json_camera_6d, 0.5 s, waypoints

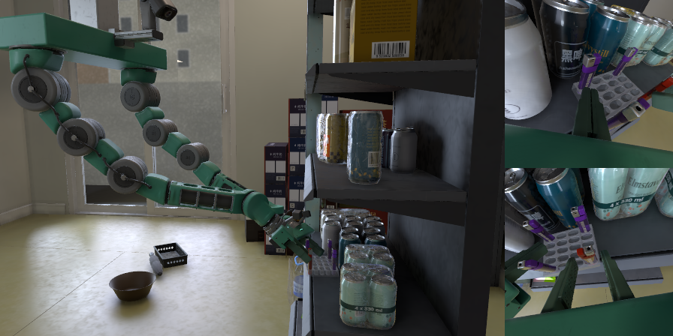R 173 280 1175, 71 70 7, -4 14 -99, 40. L 239 292 1268, 68 50 -54, -67 11 -74, 0. Base. Camera 497, -1 -99 -14
{"right": {"position": [0.173, 0.280, 1.175], "rotation": [0.701, -0.703, -0.123, -0.037, 0.136, -0.990], "gripper": 0.040}, "left": {"position": [0.239, 0.292, 1.268], "rotation": [0.310, -0.859, -0.409, -0.666, 0.111, -0.737], "gripper": 0.000}, "base": [0.000, 0.000, 0.000]}

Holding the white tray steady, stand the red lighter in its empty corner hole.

{"right": {"position": [0.113, 0.244, 1.174], "rotation": [0.702, -0.702, -0.122, -0.037, 0.136, -0.990], "gripper": 0.040}, "left": {"position": [0.236, 0.286, 1.271], "rotation": [0.309, -0.859, -0.409, -0.666, 0.111, -0.737], "gripper": 0.000}, "base": [0.000, 0.000, 0.000]}
